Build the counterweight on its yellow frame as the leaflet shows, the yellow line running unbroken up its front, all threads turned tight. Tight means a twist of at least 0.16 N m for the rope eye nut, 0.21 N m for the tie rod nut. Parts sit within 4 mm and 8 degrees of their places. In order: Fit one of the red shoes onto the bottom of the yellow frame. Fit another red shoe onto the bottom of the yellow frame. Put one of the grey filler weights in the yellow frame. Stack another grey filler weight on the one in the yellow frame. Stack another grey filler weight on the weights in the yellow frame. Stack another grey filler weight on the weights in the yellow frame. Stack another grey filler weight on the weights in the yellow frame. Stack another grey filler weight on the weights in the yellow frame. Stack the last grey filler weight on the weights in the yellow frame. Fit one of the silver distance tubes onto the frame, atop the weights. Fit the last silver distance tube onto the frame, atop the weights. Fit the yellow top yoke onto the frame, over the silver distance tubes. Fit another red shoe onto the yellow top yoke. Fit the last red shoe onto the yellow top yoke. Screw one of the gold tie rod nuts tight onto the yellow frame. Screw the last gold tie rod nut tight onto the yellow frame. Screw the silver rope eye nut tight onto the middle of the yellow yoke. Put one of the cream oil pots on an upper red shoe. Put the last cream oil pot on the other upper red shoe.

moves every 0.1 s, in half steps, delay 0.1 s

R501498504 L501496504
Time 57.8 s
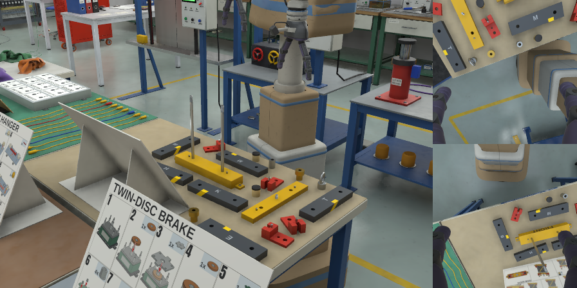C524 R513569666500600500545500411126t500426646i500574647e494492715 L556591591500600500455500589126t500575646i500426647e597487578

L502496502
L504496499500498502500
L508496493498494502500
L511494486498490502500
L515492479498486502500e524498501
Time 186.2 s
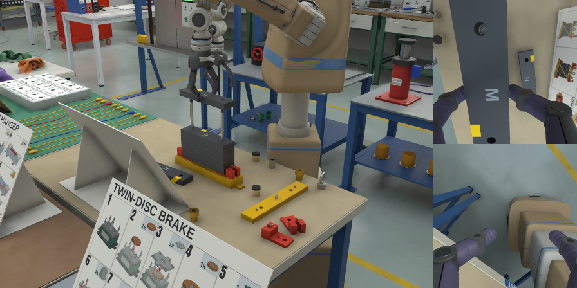C524 R497642730500600500600500494064t500481646i500562647e524544768 L486611589499600499430498429043t500510645i500450647e500520542

hold
hold
hold
hold
L502516498503498497500
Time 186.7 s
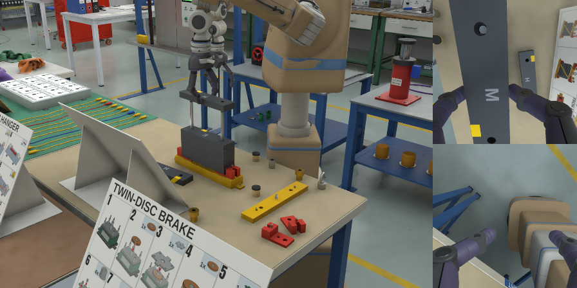C524 R497642730500600500600500494064t500481646i500562647e524544768 L486612589499600499430499429043t500510645i500450647e500520542

L502544498e482532506
L502566498503500497500e476546507
L502574498e475554513
L502570498e478552508
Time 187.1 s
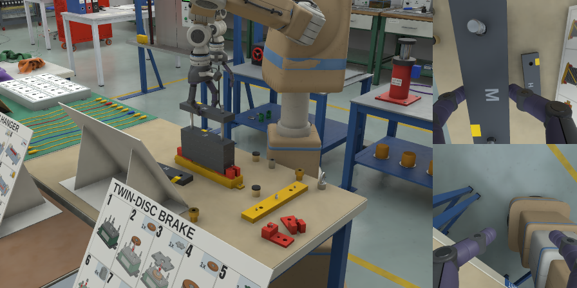C524 R497642730500600500600500494064t500481646i500562647e524544768 L486627589501600500430500428043t500510645i500450647e495529543

L504558499e483546511
L504538499e490532508
L504522499e494522507
L502510498e498514502
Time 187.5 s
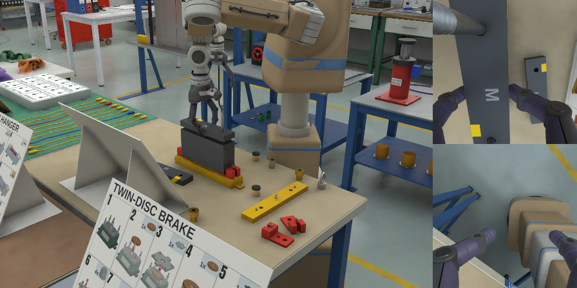C524 R497642730500600500600500494064t500481646i500562647e524544768 L486638588501600500430500428043t500510645i500450647e492537545

L502504500e498514500
L504498501e500506500
Le500500502
hold
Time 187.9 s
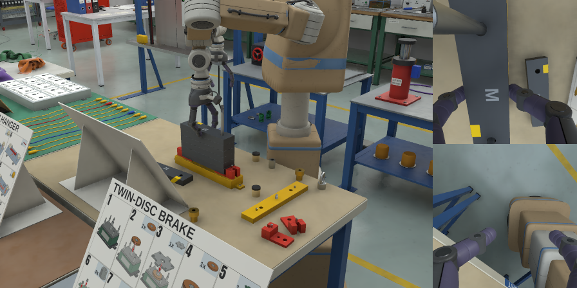C524 R497642730500600500600500494064t500481646i500562647e524544768 L486640589501600500430500428043t500510645i500450647e491538545

hold
Lt500489494i500521499
Lt500513500i500481499
Lt500513499i500478498
Lt500513498i500474495
L503504497500500500500t500504500i500491498
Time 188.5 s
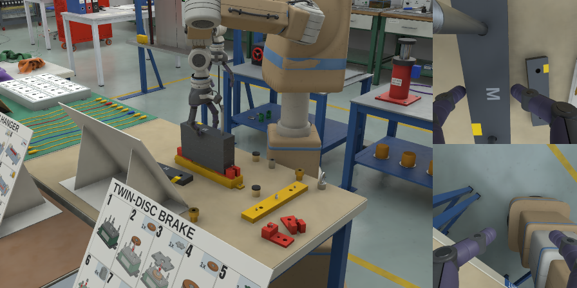C524 R497642730500600500600500494064t500481646i500562647e524544768 L486639589501600500430501428070t500521645i500434646e491538545

Lt500498501i500504501
Lt500495502i500510502
hold
L502498498i500505501
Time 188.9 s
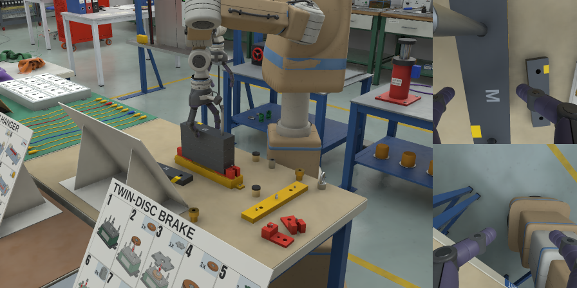C524 R497642730500600500600500494064t500481646i500562647e523544768 L486640589501600500430501428069t500520646i500434646e491539545

hold
hold
L502480498
L502462498
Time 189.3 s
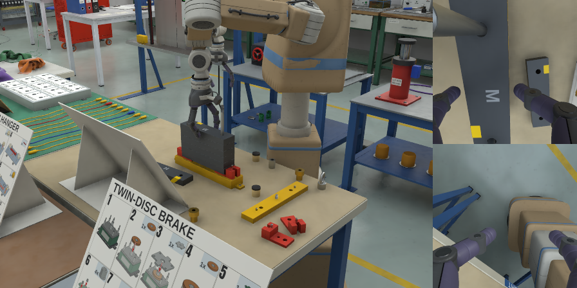C524 R497642730500600500600500494064t500481646i500562647e523544768 L486638589501600500430501428065t500519646i500438647e492538544

L499460496
L490466492
L465470480500498500500
L439474468500496500500
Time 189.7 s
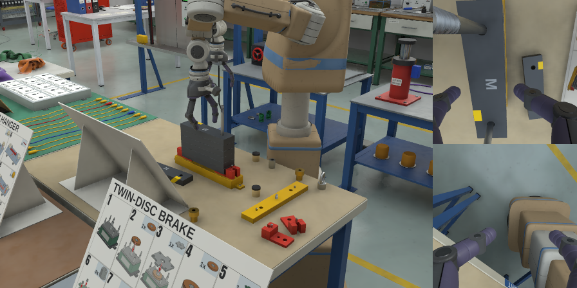C524 R497642730500600500600500494064t500481646i500562647e523544768 L483631587501600500431501428064t500519646i500438647e494533542

L416486463500494500500e502494500
L406500470500494502500e492502519
L407522486500492502500
L420546503500492502500
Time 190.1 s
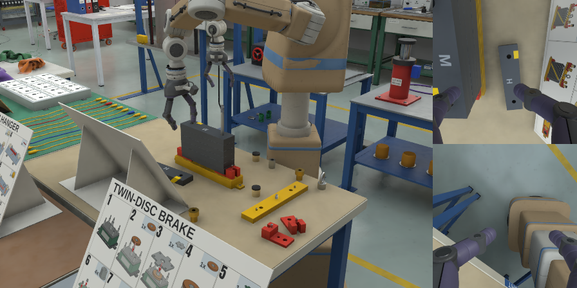C524 R497642730500600500600500494064t500481646i500562647e523544768 L464632581501600501434501425064t500519646i500438647e493534544

L440568520497492503500
L460584532499494504500e471578557
L485590534499494504500e480582547
L502586527499494504500
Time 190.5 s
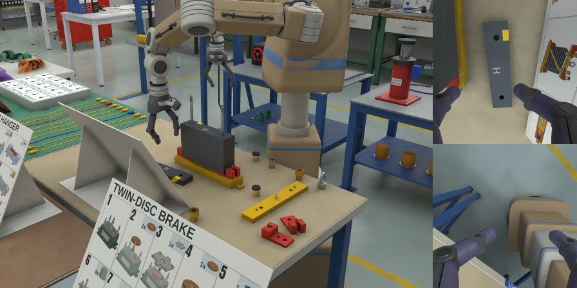C524 R497642730500600500600500494064t500481646i500562647e524544768 L454648587501600500438500422064t500519646i500438647e487548555

L508572518
L507552508
L503530503
hold
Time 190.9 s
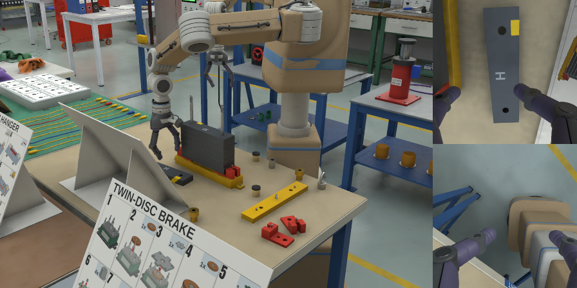C524 R497642730500600500600500494064t500481646i500562647e524544768 L455660589500600499439499421064t500519646i500438647e486557559

L504500499
hold
Lt500516501i500522500
Lt500522500
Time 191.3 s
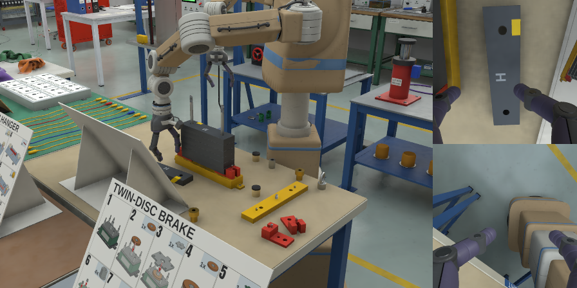C524 R497642730500600500600500494064t500481646i500562647e524544768 L455660589500600499439499421064t500519646i500438647e486557558

hold
hold
L502496498
hold
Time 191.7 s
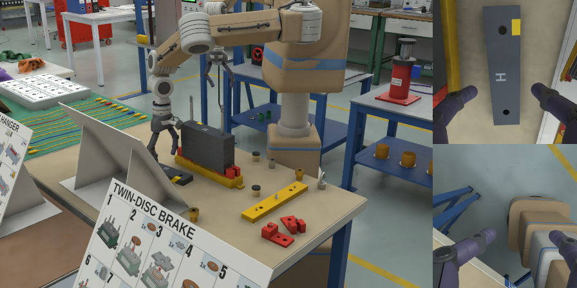C524 R497642730500600500600500494064t500481646i500562647e524544768 L455660589499600499439499421065t500541646i500459647e486557558

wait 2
L502502498
L502522498
L505544497502500498500
L505550497
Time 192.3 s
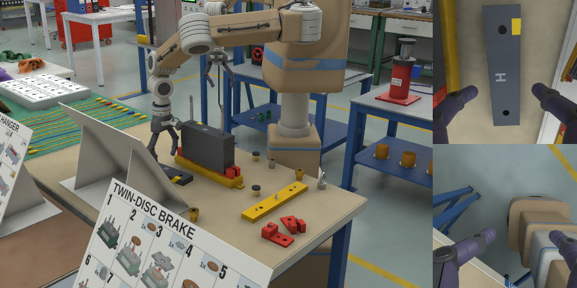C524 R497642730500600500600500494064t500481646i500562647e524544768 L455664589500600500439500421065t500541646i500459647e486561560

L503544497
L502534498
L502524500
L502512498
